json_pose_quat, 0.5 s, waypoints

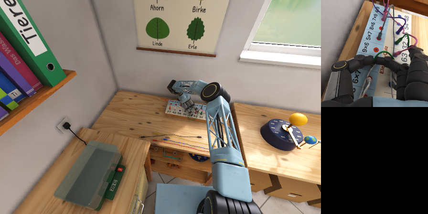R 901 -48 71, -5 -70 -71, -100 -1 8, 0, tips 0 -12 156, 30 99 175, 0 8 158, -30 99 175. Base. Camera 20 207 933, 70 4 -72, 5 -100 0
{"arm": {"position": [0.901, -0.048, 0.071], "rotation": [0.292, 0.670, -0.639, 0.242], "gripper": 0.000, "thumb": [0.000, -0.012, 0.156], "index": [0.030, 0.099, 0.175], "middle": [0.000, 0.008, 0.158], "ring": [-0.030, 0.099, 0.175]}, "base": [0.000, 0.000, 0.000]}

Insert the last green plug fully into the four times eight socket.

{"arm": {"position": [0.902, -0.031, 0.096], "rotation": [0.295, 0.670, -0.638, 0.242], "gripper": 0.020, "thumb": [0.000, -0.023, 0.158], "index": [0.030, 0.124, 0.158], "middle": [0.000, 0.021, 0.160], "ring": [-0.030, 0.128, 0.154]}}
